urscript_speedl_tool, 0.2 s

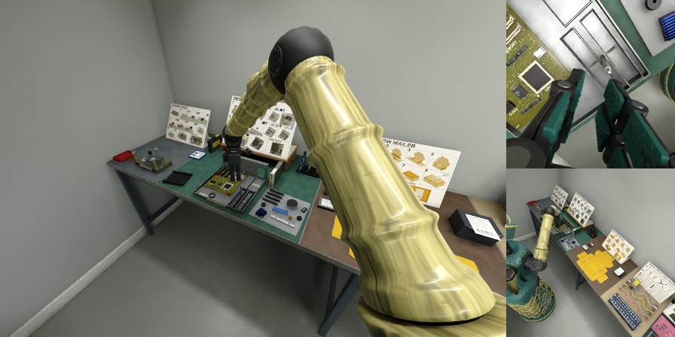R -87 563 738, -1 100 1, 11 1 -99, 24. Base. Head -10 35. Camera 729, 0 57 82, 100 0 0

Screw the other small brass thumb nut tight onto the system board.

speedl(in_tool([0.233, 0.162, -0.013, -0.01, -0.01, -0.79]), a=5)
rq_move(130)
set_base([0.000, 0.000, 0.00])
set_head([0.00, 0.00])
